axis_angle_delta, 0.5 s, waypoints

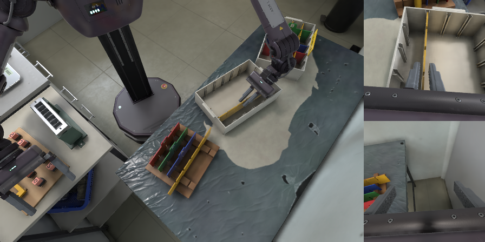R 600 -357 289, 75 23 -63, 28 -96 -1, 110. L 541 345 65, 7 -73 -68, -100 -10 0, 16. Base. Camera 816 -54 825, -39 15 -91, 47 88 -5

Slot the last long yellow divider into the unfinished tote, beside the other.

right position: 0.0 0.0 0.0
left position: 0.1 0.2 1.9; rotation: -0.74 -0.67 -0.09 0.1; gripper: 2.2
base: 0.0 0.0 0.0
